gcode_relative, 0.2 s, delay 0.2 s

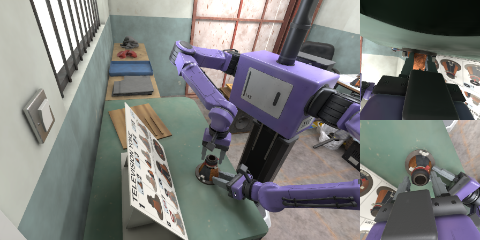R 394 39 97, 0 0 -100, -67 74 0, 56. L 386 90 26, 14 -88 -46, 99 16 0, 32. Base. Camera 813 385 638, -48 -66 -58, -84 54 7

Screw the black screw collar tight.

T1 G91 G1 X0.0 Y0.0 Z0.0 A0.0 B0.0 C0.1 S16.4
